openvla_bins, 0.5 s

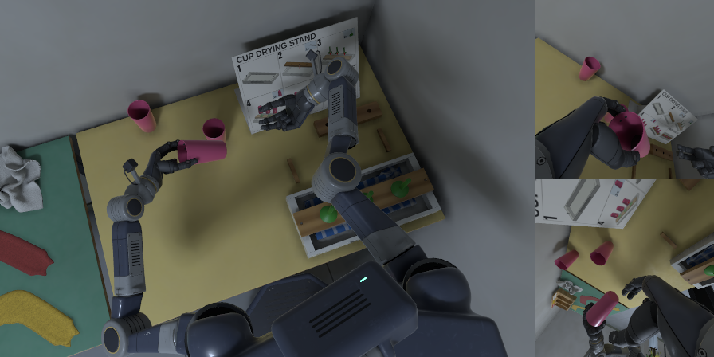R -10 -170 1158, -94 32 -12, 1 36 93, 68, tips 15 5 125, 24 88 125, 6 88 126, -10 40 66, -22 39 60. L -223 -69 1165, 86 -31 39, 50 58 -64, 63, tips 15 -8 124, 24 -86 125, 6 -86 125, -10 -43 56, -22 -42 51. Base. Camera 2173, 0 -31 -95

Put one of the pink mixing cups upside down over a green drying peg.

128 128 128 128 128 128 182 128 128 128 128 128 128 128 128 128 128 128 128 128 128 128 178 93 113 154 201 101 127 128 128 128 128 128 128 128 128 128 128 128 128 128 128 128 128 128 128
